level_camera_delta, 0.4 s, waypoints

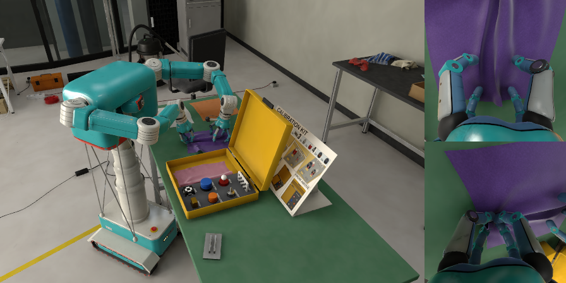R -126 937 1404, 28 96 4, 75 -19 -63, 3, tips 0 -9 120, 4 0 118, 0 8 120, -11 0 121. L 27 931 1427, -24 97 2, -84 -21 49, 75, tips 0 45 123, 44 0 123, 0 -44 123, -45 0 123. Base. Camera 952, 0 56 83, 100 1 0

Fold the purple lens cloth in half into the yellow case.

R500501500500500500497t500511494i489500493m500484489r520500488 L497503507500500501503t500500500i500500500m500497501r500500500 B500500500
